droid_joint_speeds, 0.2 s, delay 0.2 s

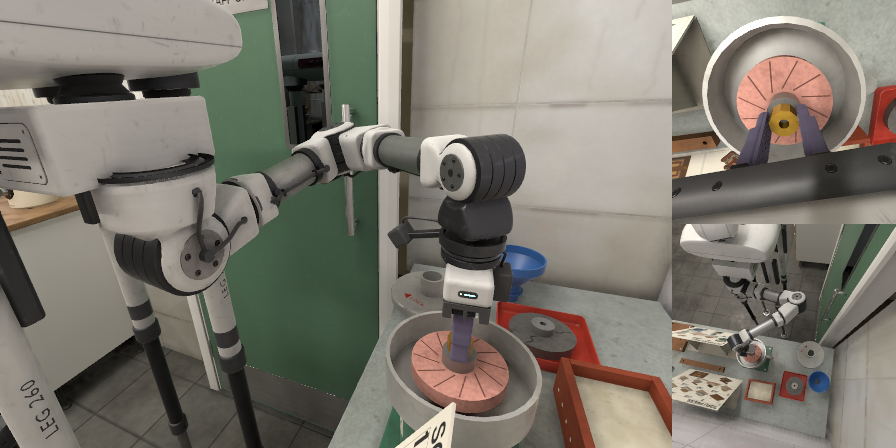R joints -84 99 78 130 76 93 -51, 582 108 203, -1 0 -100, -7 100 0, 30. Torso joints 655. Base. Camera 595 -263 513, -40 83 -38, 91 42 -5

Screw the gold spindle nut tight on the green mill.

[0.03, -0.18, -0.09, 0.01, 0.09, 0.17, 2.08, 1.00, 0.000, 0.000, 0.000, 0.00]
